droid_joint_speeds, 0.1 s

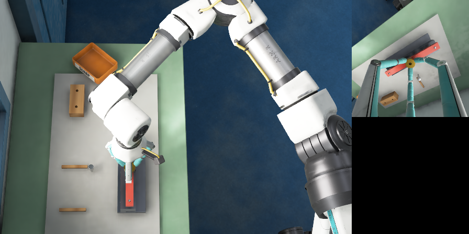R joints -49 114 49 108 -79 79 -163, 471 -312 98, 0 0 -100, 94 34 0, 23, tips 0 -18 198, 16 9 199, -15 9 199. Torso joints 280. Base. Camera 540 180 1544, -13 -39 -91, -98 18 7

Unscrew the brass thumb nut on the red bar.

[0.02, 0.00, -0.02, 0.00, 0.02, 0.00, 0.31, 0.95, 0.000, -0.076, 0.025, 0.105, 0.074, 0.050, -0.122, 0.052, 0.054, 0.000, 0.000, 0.000, 0.00]
